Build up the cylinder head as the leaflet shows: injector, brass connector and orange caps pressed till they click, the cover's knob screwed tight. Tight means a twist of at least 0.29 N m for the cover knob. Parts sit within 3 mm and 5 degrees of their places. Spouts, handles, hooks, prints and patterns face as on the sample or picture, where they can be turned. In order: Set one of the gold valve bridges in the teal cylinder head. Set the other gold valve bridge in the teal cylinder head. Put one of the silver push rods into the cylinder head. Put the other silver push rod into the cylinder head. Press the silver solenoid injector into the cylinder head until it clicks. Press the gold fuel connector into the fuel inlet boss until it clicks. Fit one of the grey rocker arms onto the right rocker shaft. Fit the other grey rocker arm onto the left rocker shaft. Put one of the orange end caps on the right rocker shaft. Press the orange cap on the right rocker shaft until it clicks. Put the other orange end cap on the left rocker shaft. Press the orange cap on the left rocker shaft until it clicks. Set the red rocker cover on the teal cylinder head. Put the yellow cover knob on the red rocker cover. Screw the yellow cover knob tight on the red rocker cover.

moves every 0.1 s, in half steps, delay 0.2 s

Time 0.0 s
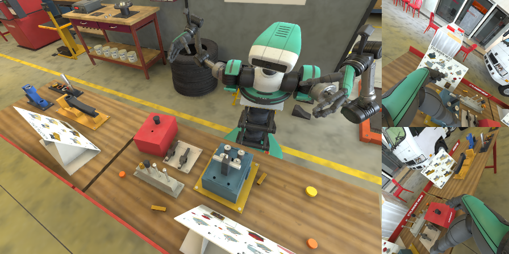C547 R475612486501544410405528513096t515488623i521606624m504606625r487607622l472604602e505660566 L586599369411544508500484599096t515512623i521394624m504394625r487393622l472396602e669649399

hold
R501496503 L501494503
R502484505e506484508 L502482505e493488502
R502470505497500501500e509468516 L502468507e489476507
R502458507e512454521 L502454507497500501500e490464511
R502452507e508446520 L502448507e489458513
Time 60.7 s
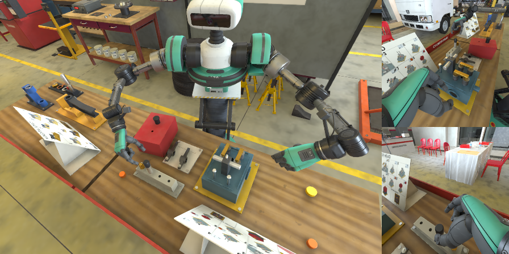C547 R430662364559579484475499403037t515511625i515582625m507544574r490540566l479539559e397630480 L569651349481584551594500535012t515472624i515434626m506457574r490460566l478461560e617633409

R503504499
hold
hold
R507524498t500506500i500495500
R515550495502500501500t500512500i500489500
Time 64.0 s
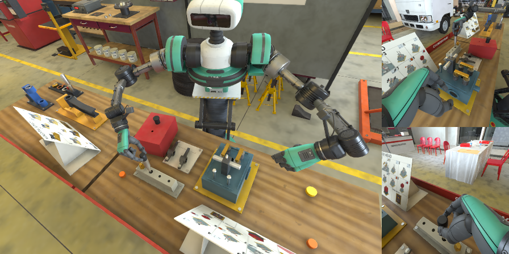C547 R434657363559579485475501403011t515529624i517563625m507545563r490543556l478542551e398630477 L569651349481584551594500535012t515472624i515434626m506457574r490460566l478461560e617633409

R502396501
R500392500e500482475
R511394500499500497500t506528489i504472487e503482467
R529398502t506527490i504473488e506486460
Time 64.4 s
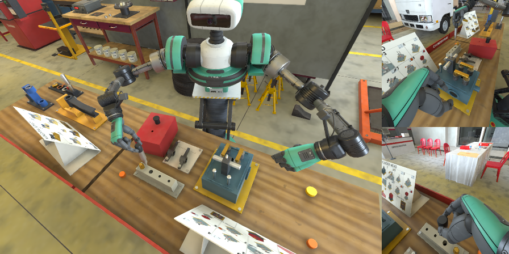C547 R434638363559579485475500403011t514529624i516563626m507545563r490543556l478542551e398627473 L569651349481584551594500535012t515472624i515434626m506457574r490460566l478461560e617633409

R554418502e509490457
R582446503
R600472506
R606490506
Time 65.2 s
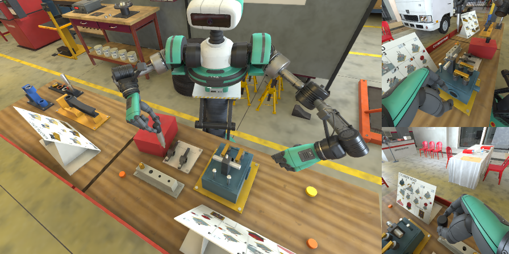C547 R465617364559579485475500403011t516528624i515563625m507545563r490543556l478542551e403627455 L569651349481584551594500535012t515472624i515434626m506457574r490460566l478461560e617633409

R608498506e536496441
R606498506
R606496506502500501500
R608496506
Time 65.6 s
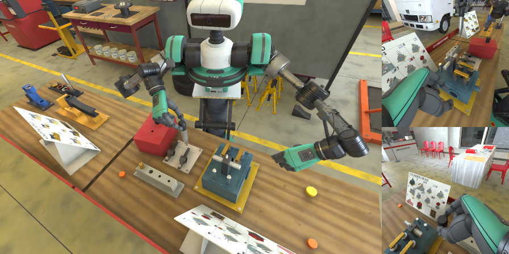C547 R485617365559579485475500403011t516528624i515563625m507545563r490543556l478542551e409627445 L569651349481584551594500535012t515472624i515434626m506457574r490460566l478461560e617633409

R608498506
R606500506
R604510507t502527490
R599528508e558498461
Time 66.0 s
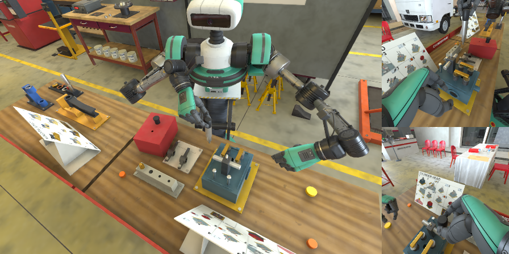C547 R511617367559579485475501403011t516528624i515563625m507545563r490543556l478542551e425625428 L569651349481584551594500535012t515472624i515434626m506457574r490460566l478461560e617633409

R576552506
R545580505
R518596504
R503594503
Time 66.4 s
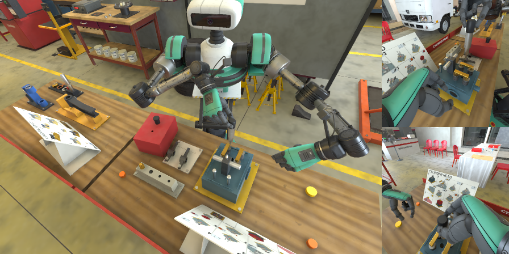C547 R528623368559579485475501403011t516528624i515563625m507545563r490543556l478542551e433626423 L569651349481584551594500535012t515472624i515434626m506457574r490460566l478461560e617633409

R499576502
R499554502e489520513
R499530502
R499512502
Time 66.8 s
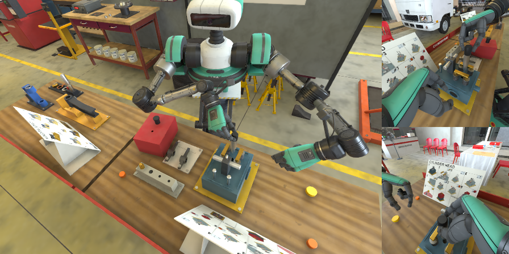C547 R531642368559579485475501403011t516528624i515563625m507545563r490543556l478542551e433636426 L569651349481584551594500535012t515472624i515434626m506457574r490460566l478461560e617633409

hold
hold
hold
hold
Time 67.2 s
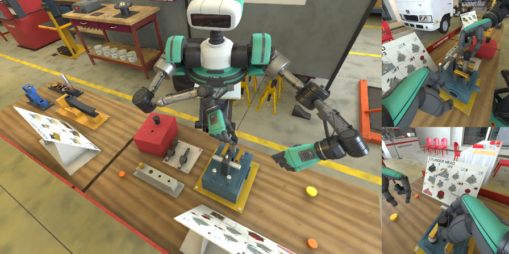C547 R531646368559579485475501403011t515528624i515563625m507545563r490543556l478542551e432638427 L569651349481584551594500535012t515472624i515434626m506457574r490460566l478461560e617633409

R497510501497500501500
R497522501495500502500
R497524501
R499520502
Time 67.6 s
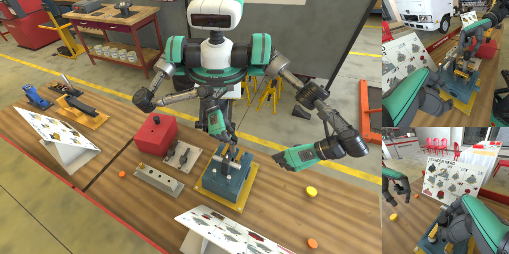C547 R531648368559579484475500403011t515528624i515563625m507545563r490543556l478542551e431639428 L569651349481584551594500535012t515472624i515434626m506457574r490460566l478461560e617633409

R499518502
R499518502
R500520500
R500522500
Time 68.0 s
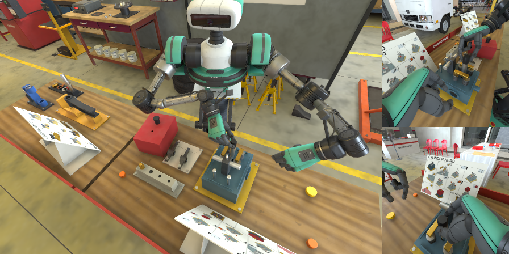C547 R530653368559579483474499403011t515528624i515563625m507545563r490543556l478542551e431641430 L569651349481584551594500535012t515472624i515434626m506457574r490460566l478461560e617633409

R500524500
R499526502
R499526502
R499522502
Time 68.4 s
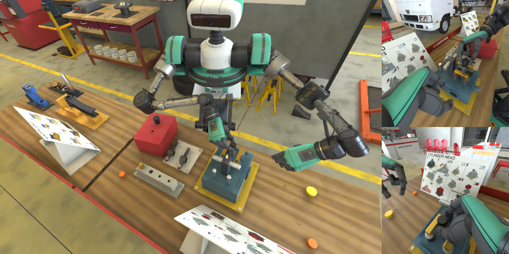C547 R530658368559579483474499403011t515528624i515563625m507545563r490543556l478542551e431644431 L569651349481584551594500535012t515472624i515434626m506457574r490460566l478461560e617633409

R500518500
R500516500e499500504
hold
hold
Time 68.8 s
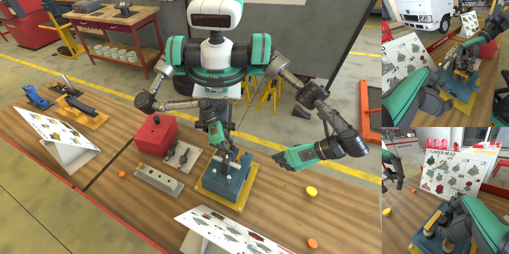C547 R531663368559579483474499403011t516528624i515563625m507545563r490543556l478542551e430645432 L569651349481584551594500535012t515472624i515434626m506457574r490460566l478461560e617633409

Ri505472488
hold
R500506500
R499510502
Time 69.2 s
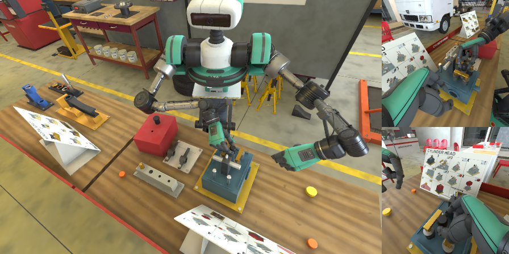C547 R531663368559579483474498403011t516528624i516563625m507545563r490543556l478542551e430645432 L569651349481584551594500535012t515472624i515434626m506457574r490460566l478461560e617633409

R499516502
Rt500528489
R500516500i504471487
hold
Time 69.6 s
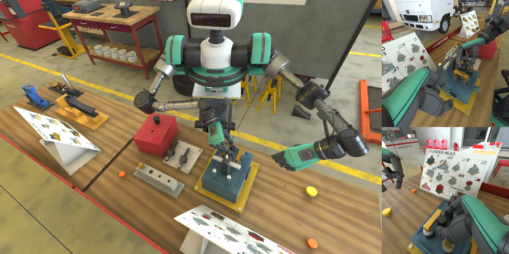C547 R531663368559579483474498403011t517528624i517563625m507545563r490543556l478542551e430645433 L569651349481584551594500535012t515472624i515434626m506457574r490460566l478461560e617633409

hold
R500522500t501533486i506466483
R500528500t502538482i507462479
Rt503539481i508461478
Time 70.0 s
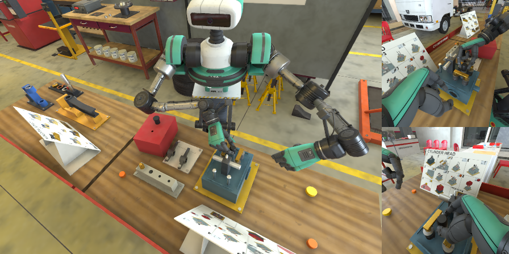C547 R531663368559579483475498403011t517528624i516563625m507545563r490543556l478542551e430645433 L569651349481584551594500535012t515472624i515434626m506457574r490460566l478461560e617633409

hold
hold
R502528501
R501530503
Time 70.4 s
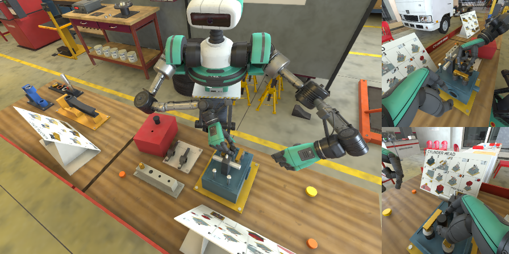C547 R530664368560578482475497403010t519529624i516563625m507545563r490543556l478542551e430646433 L569651350481584551594500535012t515472624i515434626m506457574r490460566l478461560e617633409

hold
hold
hold
R501520498
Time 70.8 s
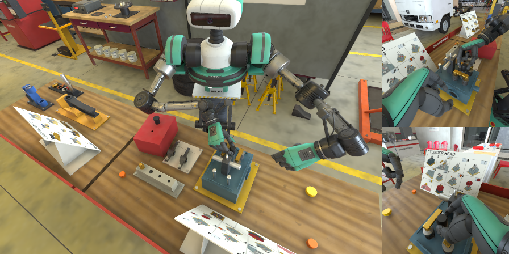C547 R530664368560578482475497403010t519529624i516563625m507545563r490543556l478542551e430646433 L569651350481584551594500535012t515472624i515434626m506457574r490460566l478461560e617633409

R501512498
R501506498
R500502500
R500502500
R500502500
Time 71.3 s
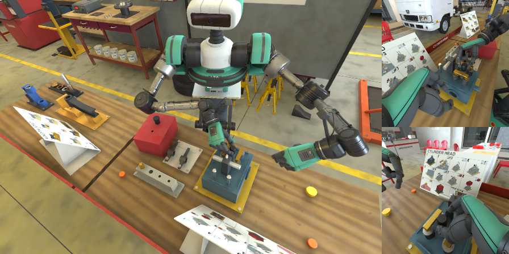C547 R530664368559579483475498403010t518529624i515563625m507545563r490543556l478542551e430646433 L569651349481584551594500535012t515472624i515434626m506457574r490460566l478461560e617633409

hold
hold
R500498500500500500500
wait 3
R500498500500500500500
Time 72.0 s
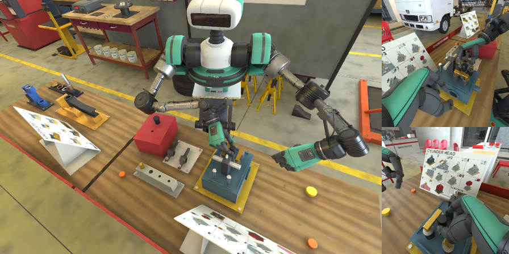C547 R531663368558579482474498403010t517529624i515563625m507545563r490543556l478542551e430646433 L569651349481584551594500535012t515472624i515434626m506457574r490460566l478461560e617633409

hold
Rt504539481i508461479
hold
R500500500t502529489i505471488
Rt500509498i501491498
R498502499503500499500t500499500i500501500
Rt500499500i499501500
Rt500499499i500502499
R500502500t500499500i500502500
Rt499496500i500505500m500500502r500499502l500499501
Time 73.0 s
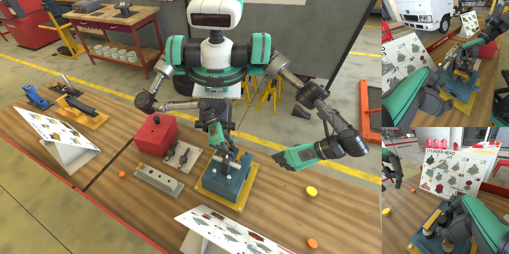C547 R530664368559579483474499403014t518526624i515565625m507545563r490543556l478542551e430646433 L569651349481584551594500535012t515472624i515434626m506457574r490460566l478461560e617633409

Rt498496500i500505500m500499506r500498504l500498504
Rt498498500i500503500r500496505l501497504
Rt498500500m499500506r500498506l501498505
Rm499500506r500500504l501500503
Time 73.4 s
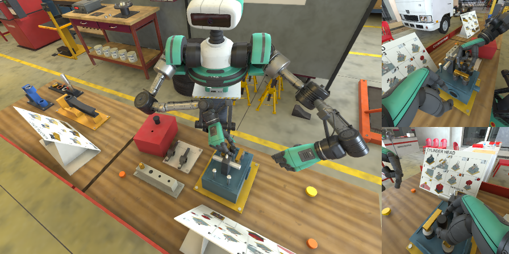C547 R530664368559579483474499403020t517522624i515570625m507544566r490542558l478540553e430646433 L569651349481584551594500535012t515472624i515434626m506457574r490460566l478461560e617633409

Rm500500502r500500504l500500503
Rt500501500m500500502r500500502l500500503
Rm500500502r500500502l500500502
Rm500500502r500500502
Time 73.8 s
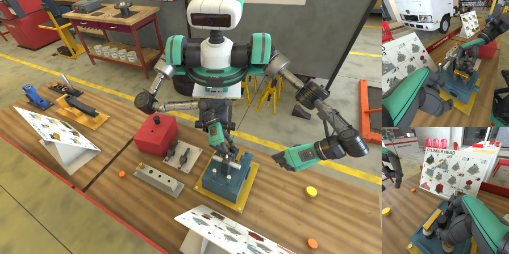C547 R530664368559579483474499403019t515523624i515570625m506544572r490540565l478539558e430646433 L569651349481584551594500535012t515472624i515434626m506457574r490460566l478461560e617633409

Rm500500502
Rl501500501
R500502500
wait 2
R499496502t500498500i500502500
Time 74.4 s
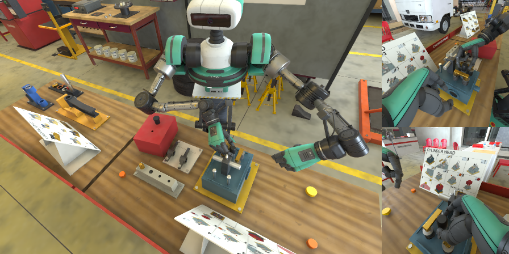C547 R530664368559579483474499403019t515523624i515570625m506544574r490540566l479539560e430646433 L569651349481584551594500535012t515472624i515434626m506457574r490460566l478461560e617633409

R499482502t500493500i500507500
R496466501
R478454501
R453454502499502497500
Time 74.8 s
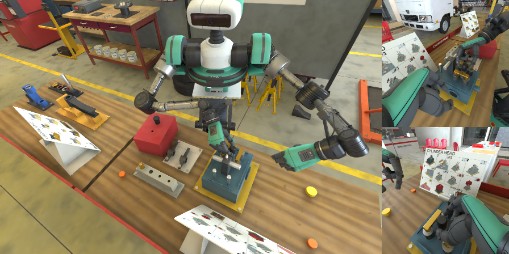C547 R530661368559579483474499403026t515518624i515575625m506544574r490540566l479539560e430645432 L569651349481584551594500535012t515472624i515434626m506457574r490460566l478461560e617633409

R424466505499504496500
R402482506498506495500e426482559
R394494507498506495500e422480572
R394500507498506493500e427478580
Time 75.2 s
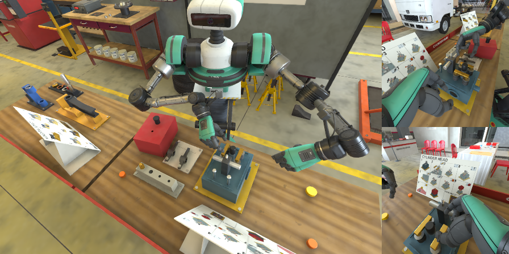C547 R515654369560577481471498404029t515517624i515577625m506544574r490540566l479539560e419641440 L569651349481584551594500535012t515472624i515434626m506457574r490460566l478461560e617633409

R395506508498506493500e433476587
R395512508498506493500e443472590
R395516508499506496500e452468587
R394516505499506496500e457458587
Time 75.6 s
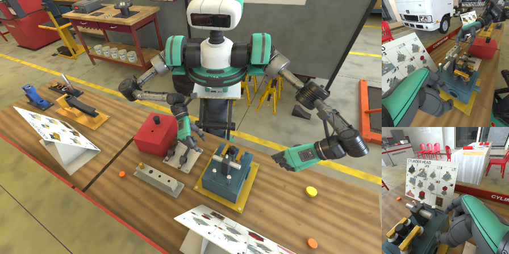C547 R493655370563574477467498406029t515517624i515577625m506544574r490540566l479539560e405636458 L569651349481584551594500535012t515472624i515434626m506457574r490460566l478461560e617633409

R394518505498506493500 L500500500
R394520505498508493500
R396522506498508495500
R397524508498506495500
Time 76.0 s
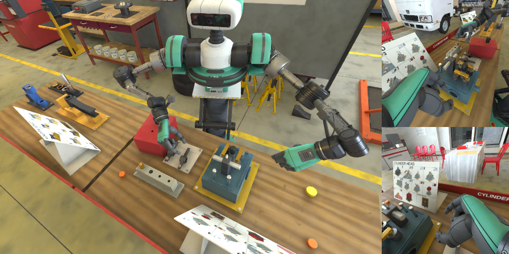C547 R471659371565571473462499407029t515517624i515577625m506544574r490540566l479539560e397627476 L569651349481584551594500535012t515472624i515434626m506457574r490460566l478461560e617633409

R395524508498506495500
R395522508498506495500
R396522506498508493500
R396522506500508494500
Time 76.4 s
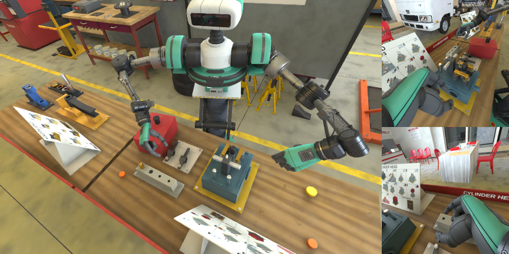C547 R451663372566568469459499409029t515517624i515577625m506544574r490540566l479539560e395620485 L569651349481584551594500535012t515472624i515434626m506457574r490460566l478461560e617633409

R398524506499506496500
R402524506498506495500
R414530503498506495500
R434540500499504497500
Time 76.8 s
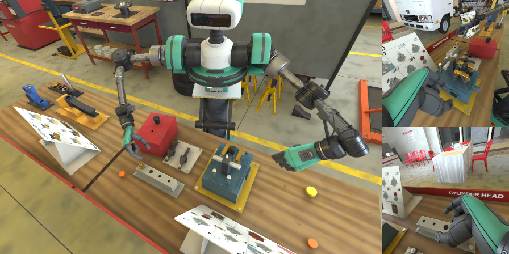C547 R427669373568564465454500411029t515517624i515577625m506544574r490540566l479539560e395614492 L569651349481584551594500535012t515472624i515434626m506457574r490460566l478461560e617633409

R467542497499502497500
R496536494
R505522498
R504506499
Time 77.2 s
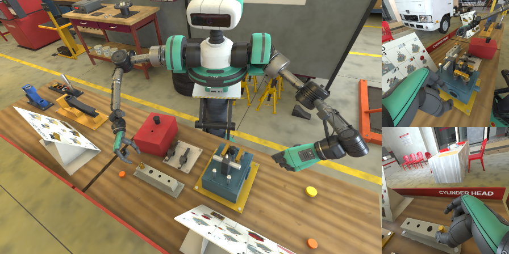C547 R418676372569562463452501412029t515517624i515577625m506544574r490540566l479539560e395616491 L569651349481584551594500535012t515472624i515434626m506457574r490460566l478461560e617633409

hold
hold
R510524495499502502500t500503500i500499500
R519548490t500508500i500493500
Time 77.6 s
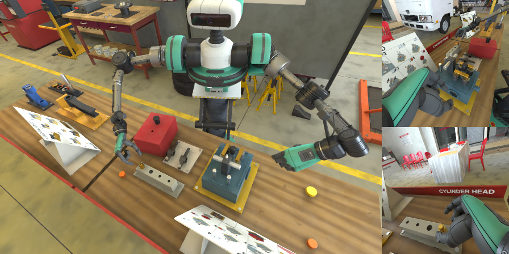C547 R419678372569563463452501412029t515517624i515577625m506544574r490540566l479539560e395618490 L569651349481584551594500535012t515472624i515434626m506457574r490460566l478461560e617633409

R519548490t500512500i500489500
R513532494t500511500i500489500
R508514496t500510500i500489500
Rt500509500i501489500
